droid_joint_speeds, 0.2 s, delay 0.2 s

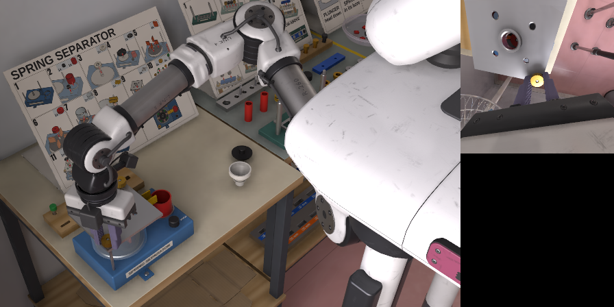R joints 25 110 -96 118 -75 76 153, 596 238 136, 0 0 -100, -89 -46 0, 24. Torso joints 639. Base. Camera -70 582 989, 53 -53 -67, -70 -71 0

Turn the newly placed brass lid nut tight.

[0.00, -0.22, 0.12, 0.00, -0.16, 0.21, -1.74, 0.65, 0.007, 0.000, 0.000, 0.00]
